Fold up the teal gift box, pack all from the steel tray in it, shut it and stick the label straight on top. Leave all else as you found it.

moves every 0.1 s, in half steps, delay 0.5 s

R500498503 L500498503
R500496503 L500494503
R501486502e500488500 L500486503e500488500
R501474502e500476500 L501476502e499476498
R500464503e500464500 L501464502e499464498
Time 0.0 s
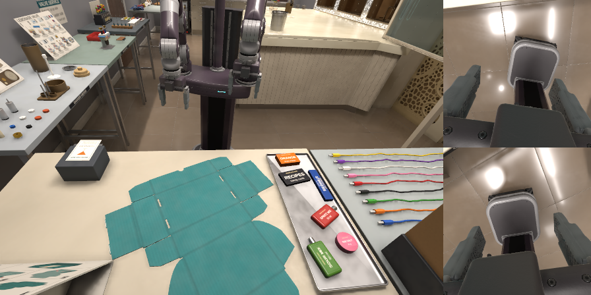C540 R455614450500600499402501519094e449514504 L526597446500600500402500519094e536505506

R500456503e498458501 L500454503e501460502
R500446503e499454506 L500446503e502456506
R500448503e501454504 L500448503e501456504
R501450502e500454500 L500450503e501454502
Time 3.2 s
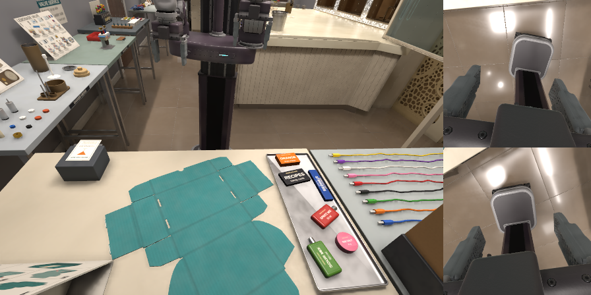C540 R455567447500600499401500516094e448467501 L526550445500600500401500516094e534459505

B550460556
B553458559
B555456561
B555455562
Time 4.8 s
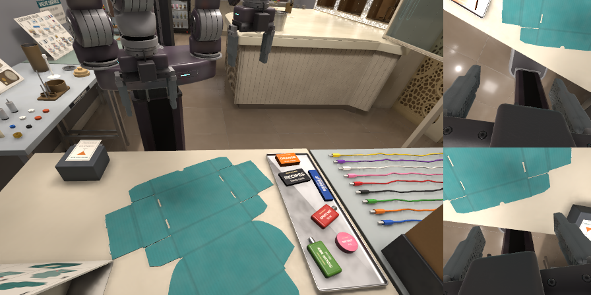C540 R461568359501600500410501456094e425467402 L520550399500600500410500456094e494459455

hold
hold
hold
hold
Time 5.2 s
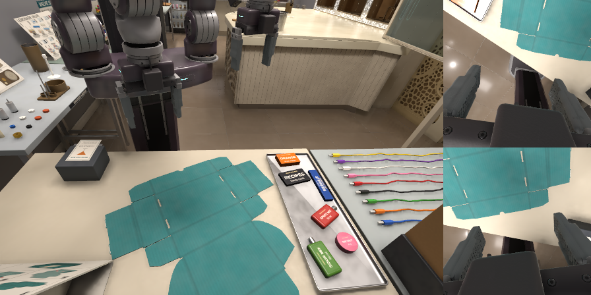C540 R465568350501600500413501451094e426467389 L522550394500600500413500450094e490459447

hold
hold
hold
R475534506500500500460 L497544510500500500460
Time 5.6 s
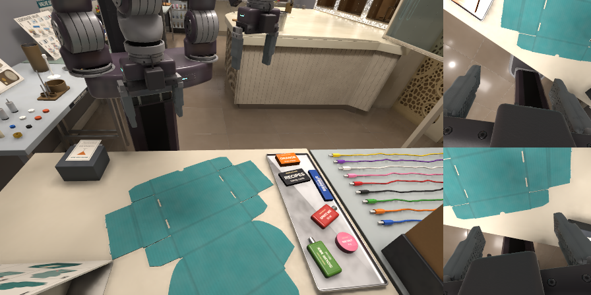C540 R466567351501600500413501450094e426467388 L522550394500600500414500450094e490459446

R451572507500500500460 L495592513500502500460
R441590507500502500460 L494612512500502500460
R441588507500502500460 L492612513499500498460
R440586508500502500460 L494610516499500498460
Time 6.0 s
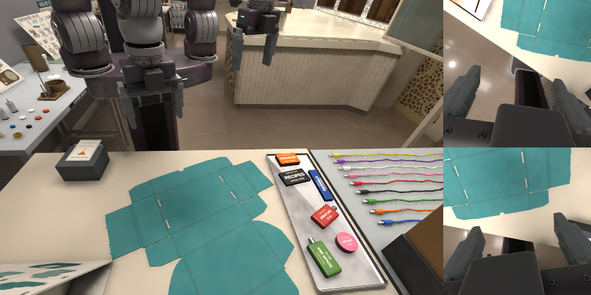C540 R466568350501600500413501450094e426467387 L522550394500600500414500450094e491459446

R441586510500500500478 L493610517497502500479
R441586510498500501500 L493610517
R441586510498502501500 L494610516
R441586510 L494610516499502498500
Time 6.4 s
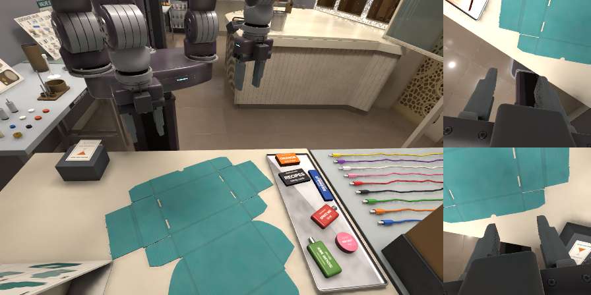C540 R457583351501600500413501451038e427470383 L521569396500600501413500450036e495461439

R441586507 L493610515
R441586507 L493612517
R442586508499502498500e487578433 L493612517
R442586508 L493610517499502498500
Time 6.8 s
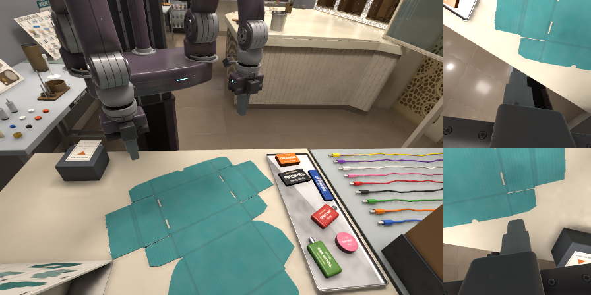C540 R444602352500600500413500451000e429478373 L520593400499600500413500451000e504470425

R447580508 L493602515
R466550507498500501500 L495564511
hold
L500500503
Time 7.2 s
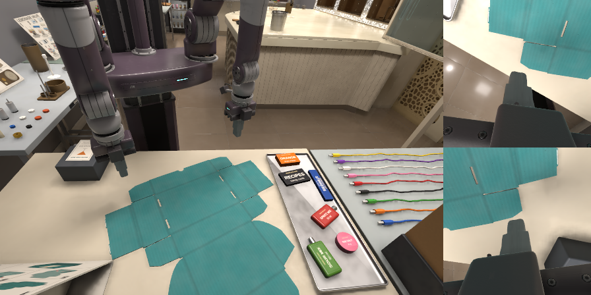C540 R432621353500600500412500452000e429492360 L519618403500600501412500452000e514487410

R500498503
hold
L500500500
R510518493500498500500 L500520500498498501500
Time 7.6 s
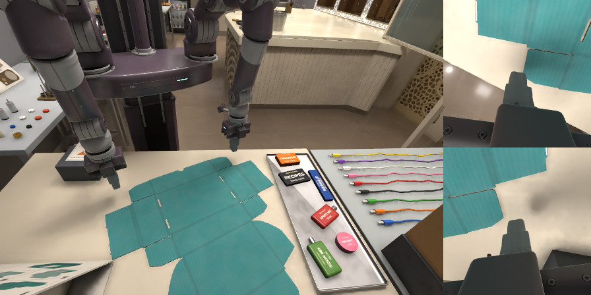C540 R423635354500600501412501452000e424508349 L517635405500600501412500452000e520507401

R527554483500494500500 L503558500498494501500
R529564482500494500500 L506566501500494500500
R516540491 L503542500
R503518498 L500518500
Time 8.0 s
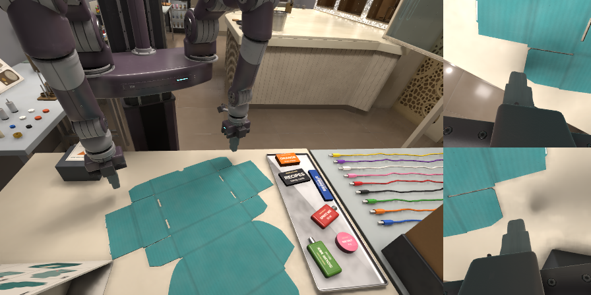C540 R423635354500600500412500452000e425508349 L517635405500600500412500452000e520507401

R497510502 L497510502
R498510504 L498512504
R500512503 L500514503
R500510500 L500510500
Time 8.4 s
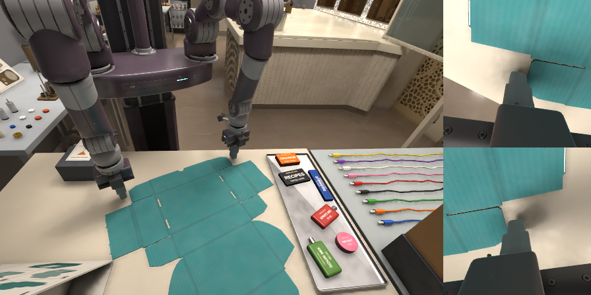C540 R427644351500600501414500450000e429517347 L518644405500600500413500450000e523517398

R501502502500500500510 L500500500
R500500500500500500505
hold
hold
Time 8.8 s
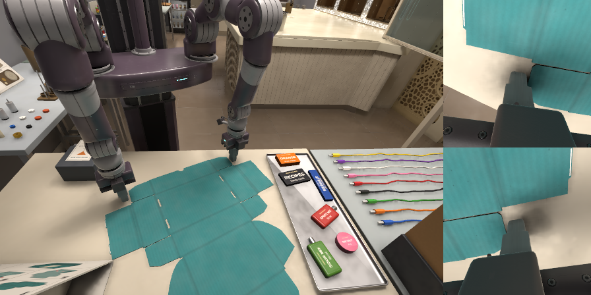C540 R428648351500600500414500450000e429521347 L518648405500600500414500450000e523521398

hold
R500500503
R500502503
R500504503
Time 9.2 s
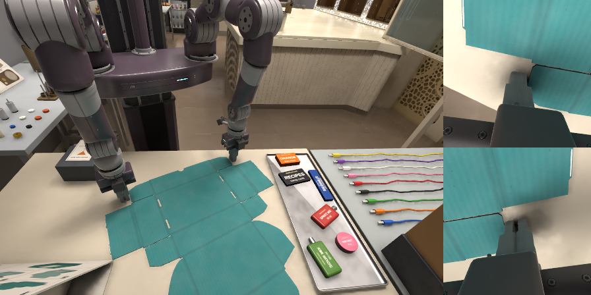C540 R428648351500600500414500450000e430521347 L518648405500600500414500450000e523521398

R500506503
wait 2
R503502505 L496500498
R507500507 L492502496
R510498508 L492502496
R507498507 L492500496
R502498503
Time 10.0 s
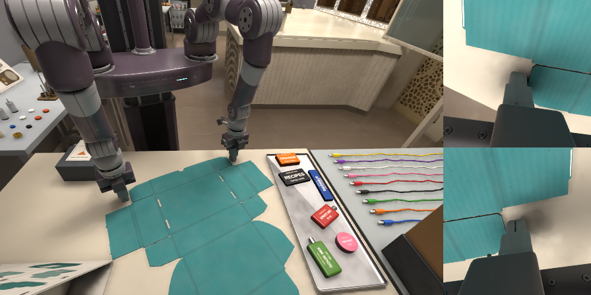C540 R428648351500600500414500450000e430521347 L518648405500600500414500450000e523521397

hold
hold
hold
R502492503
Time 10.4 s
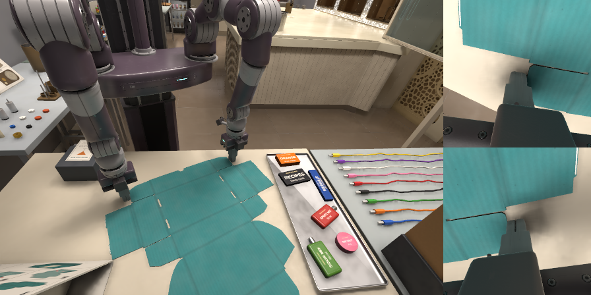C540 R429648352500600500414500450000e431521348 L517648405500600500414500450000e522521397

R503486505
R506482505
R507478507
R510470508
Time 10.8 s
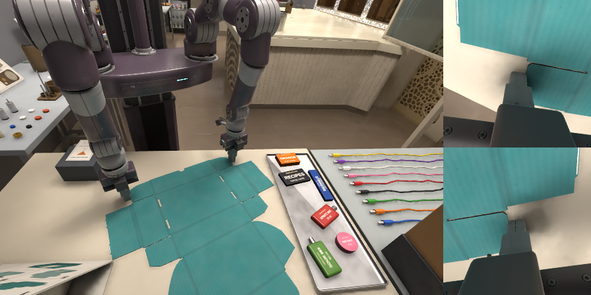C540 R429648352500600500413500450000e432521348 L517648404501600500414501450000e521521396

R514466510
R522462514
R530460518 L497500500
R538462522 L498500501
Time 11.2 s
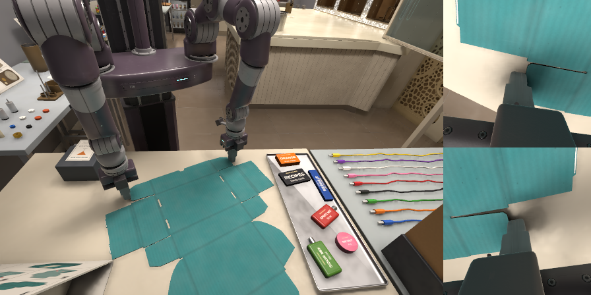C540 R430646352499600500413499450000e432519349 L517648404501600500414501450000e521521396

R543470526
R547488528
R547504528 L498500501
R548510527499498498500 L501500502
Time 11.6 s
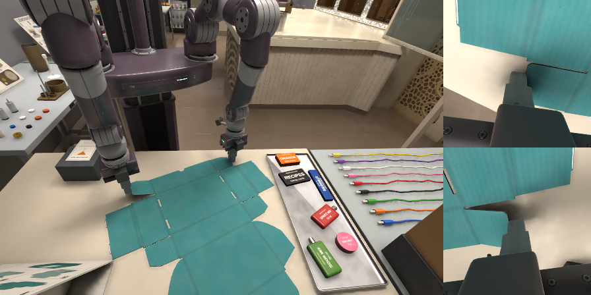C540 R432638354499600500413499450000e434511352 L517648404501600501414501450000e521521396

R548514530
R546524531
R544534528
R534544520
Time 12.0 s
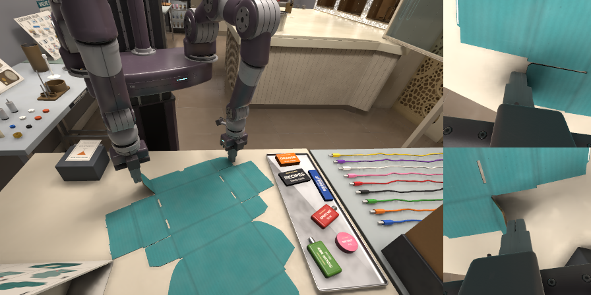C540 R441632359499600500413499450000e440505359 L517648404500600500414500450000e521521397

R522546514 L498500501
R511538509
R502520503
R484476491
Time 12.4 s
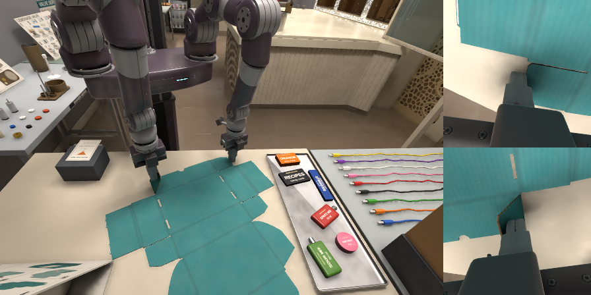C540 R450634364500600500414499449000e451508366 L517648404500600500414500450000e522521397

R463438479
R437442466
R424472458
R446522472
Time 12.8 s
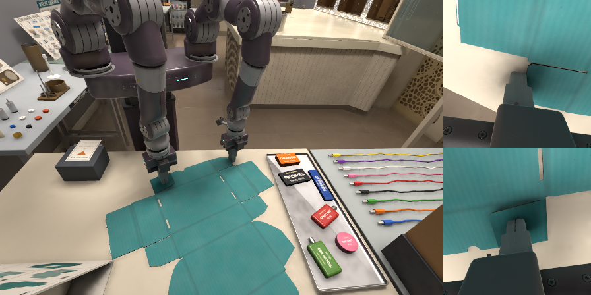C540 R457644368500600500414500449000e457518369 L517648405500600500414500450000e522521397

R480558489
R501554502
R507534507
R509518509 L501502502
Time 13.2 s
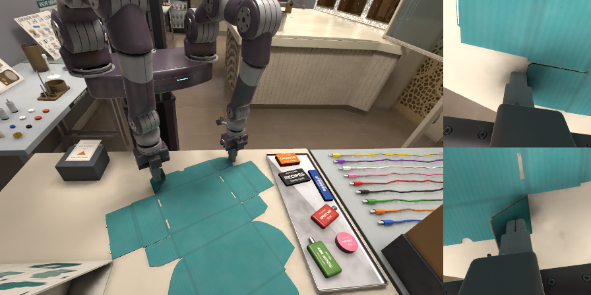C540 R450636364501600500414500449000e449509364 L517648405500600500414500450000e522521397

R507512507
R506506505 L498502501
R505500504 L497500500
R504498502
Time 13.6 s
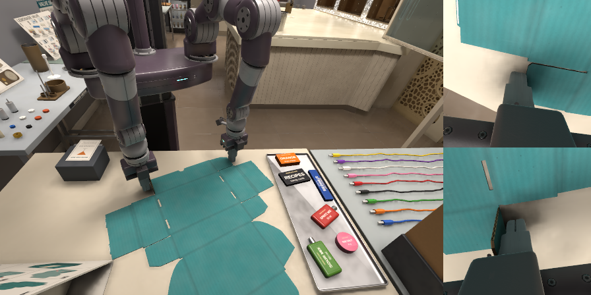C540 R444644360500600500414500449000e445518358 L517648404500600500414500450000e522521397

L496500501
hold
hold
L494494499
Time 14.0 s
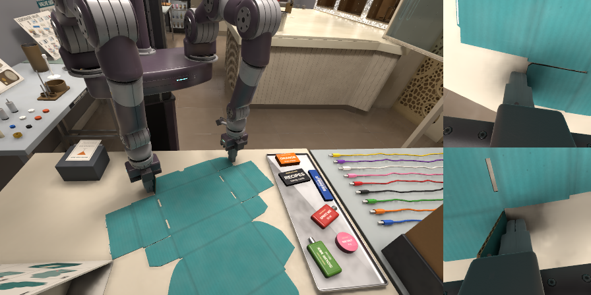C540 R445648361500600500414500449000e448521359 L517648404500600500414500450000e522521397

L494488499
L493480497
R502498503 L490476497
L488470496
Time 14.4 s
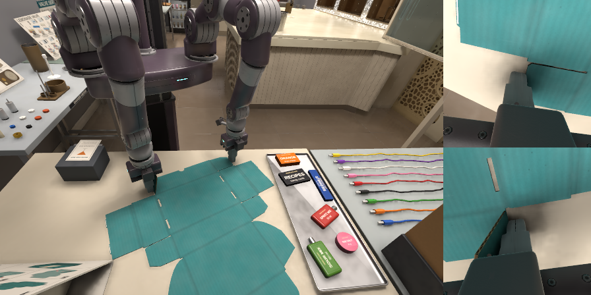C540 R446648362499600500414499450000e448521359 L517648404500600500414500450000e521521397

L485466493
R503498500 L478462489
L469460483
R501498502 L460462477
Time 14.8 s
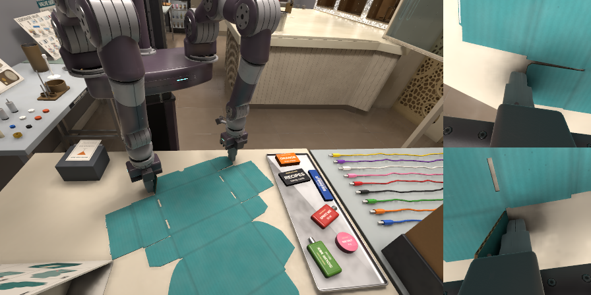C540 R446648361499600500414499450000e448521359 L517646404501600500414501450000e521519397

R500498500 L453470474
L450488474
L449506472
R500498500 L449510469
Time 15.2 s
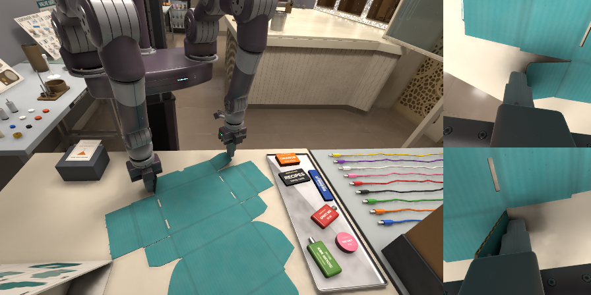C540 R446648362499600499414499450000e448521359 L514639403501600500414501450000e517512397

L448514471
L449524472
L454534476
L465542481
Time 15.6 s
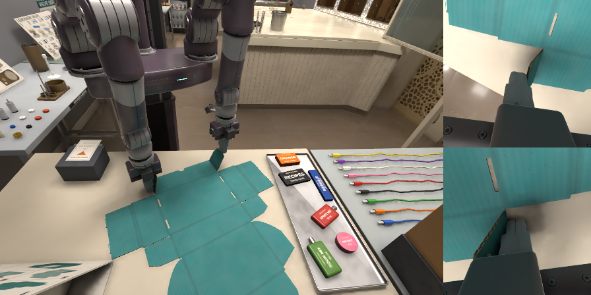C540 R445648362499600499414499450000e448521359 L506632398501600501414501449000e506505395

R497498500 L476544487
R492488496 L485538493
R485474493 L496522501
R485466493 L511476509
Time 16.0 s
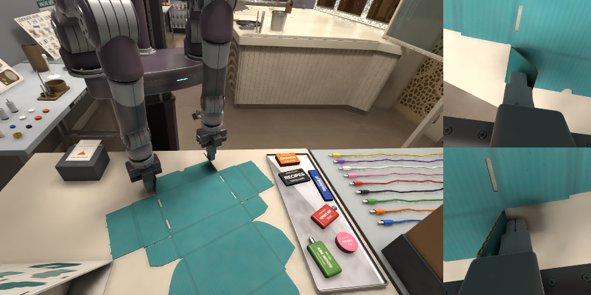C540 R446648361500600500414500449000e448521359 L495636391500600500414501450000e495509390

R489464495 L532438521
R494462499 L562442537
R494462495 L586468547
R480470468 L597486537
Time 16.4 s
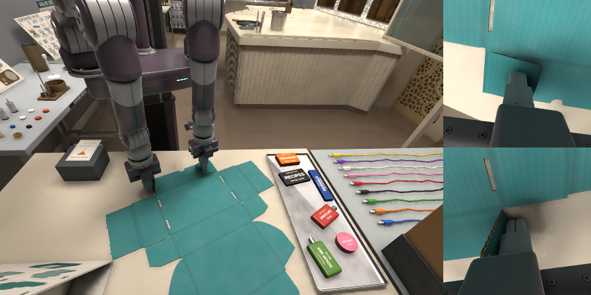C540 R445647361500600500414500449000e447520358 L489645388500600500414500450000e489518386

R468480437 L596492516
R484494418 L584500480
R510506413 L573506451
R527512413 L566508434
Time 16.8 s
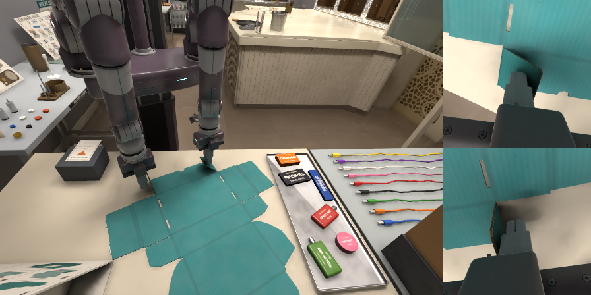C540 R442639359500600500414500449000e443512358 L496637392500600500414499450000e497510390

R531514412 L563510429
R531514412 L562510428
R532514414 L562512428
R532514414 L559512427
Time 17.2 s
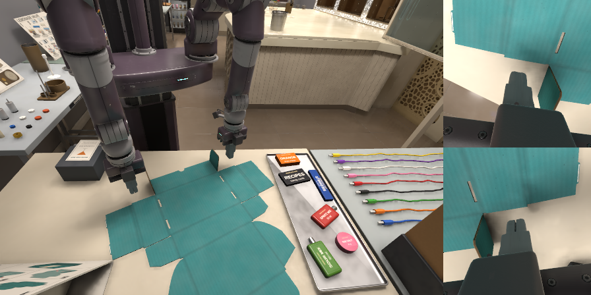C540 R438634350500600500414500449000e435508353 L513636396499600499414499450000e515508397

R532514414 L560512429
R532512414 L560510429
R532512419 L556510434
R519506450 L535506459
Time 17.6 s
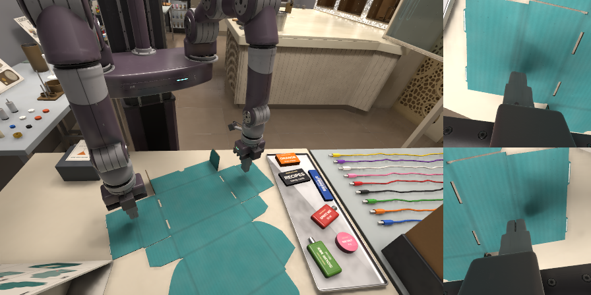C540 R444637331500600500414500449000e434514348 L528638382499600500414500450000e520513396

R506502484
hold
hold
hold
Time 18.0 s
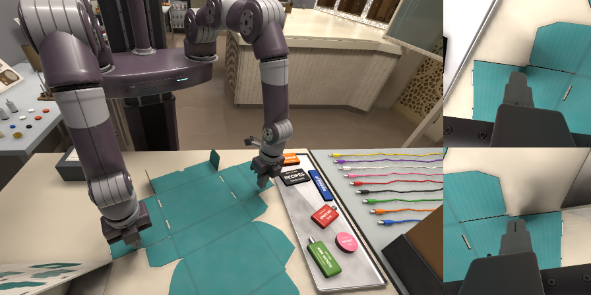C540 R452641310500600501414500449000e435525343 L542642364499600501414500450000e524524394

hold
R504508502 L497508495
R507516503500502500500 L494518492
R504518502 L494520495
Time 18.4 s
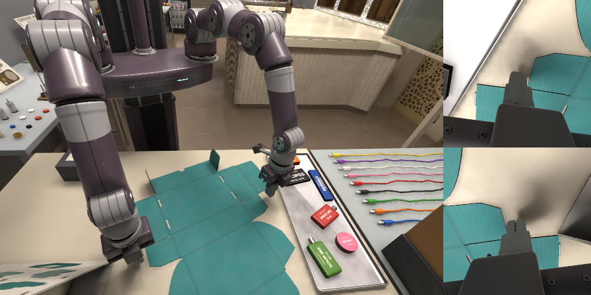C540 R455642303500600500414500449000e435530342 L547643358500600500414500450000e525528393

R500516503 L497516500
R500510503 L498510501
R500508503 L500508503
R498504501 L500506503
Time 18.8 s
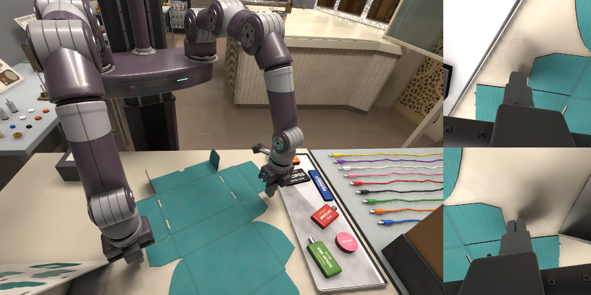C540 R455643303500600500414500449000e436531342 L547644358500600500414500450000e525529393

R498504501 L500504503
R498504501 L498504501
R498506501 L498504501
R498508501
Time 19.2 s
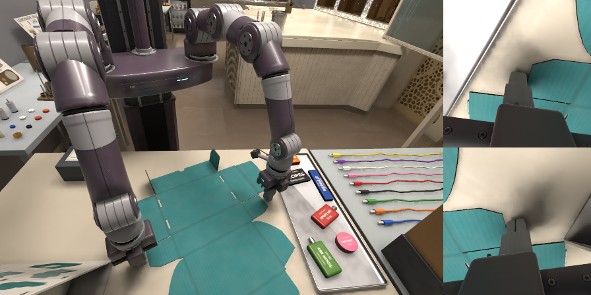C540 R456646303500600500413500450000e436535342 L546647357500600500414500450000e524533392

hold
hold
R503504505 L496502498
R507500507 L492502496
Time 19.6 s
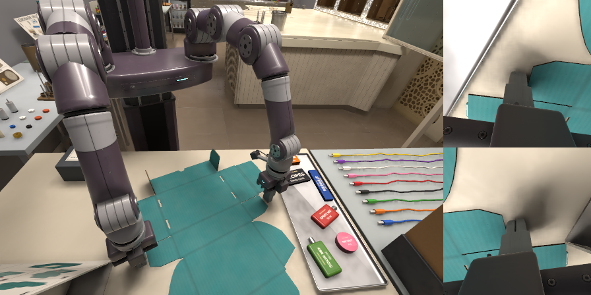C540 R456647303500600500413500450000e436536342 L546649357500600500414500450000e524535392

R511498509 L488502494
R510498508 L487500495
hold
hold
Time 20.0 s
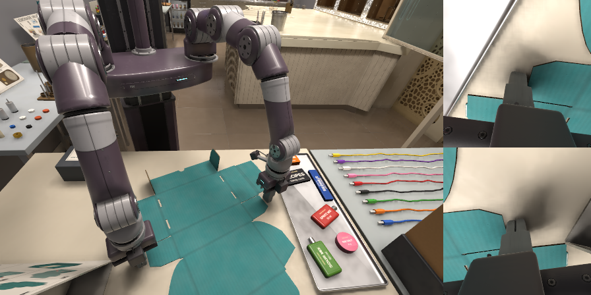C540 R456647303500600500413500450000e436536342 L546649357500600500414500450000e524535392

hold
R506492505
R507486507
R509482506
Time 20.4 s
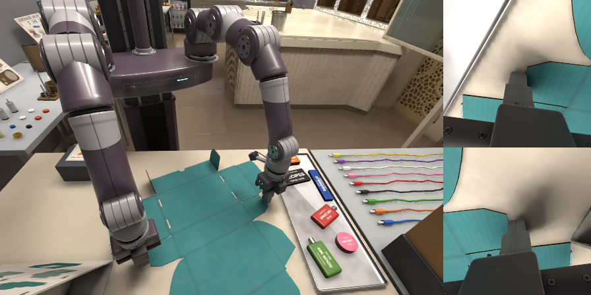C540 R458647304500600500413500450000e437535343 L545649356501600500414501449000e523535391

R510478508
R512472511
R516466513 L493500497
R523460516 L494500499
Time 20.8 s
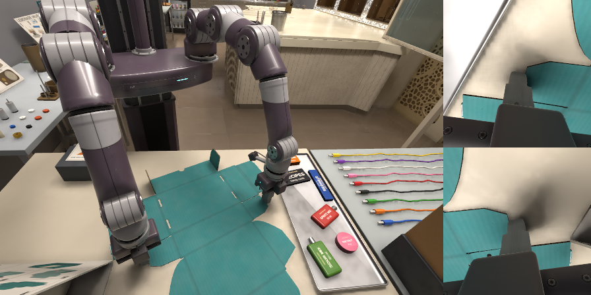C540 R458647304499600500413499450000e437535343 L545649356501600500414501450000e523535391

R531458520
R539462524 L496500501
R544470528 L497500500
R548488530 L498500501
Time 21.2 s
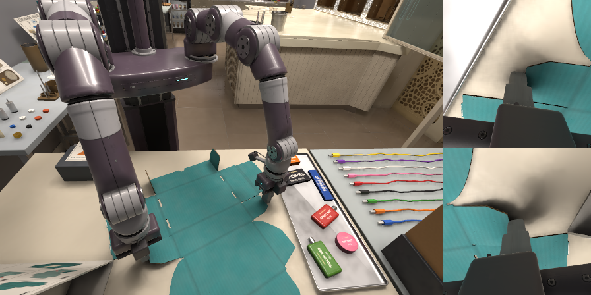C540 R458642305499600499413499450000e438530343 L545649356501600500414501450000e523535391

R549504532
R551512531 L501500502
R552514529
R548526530
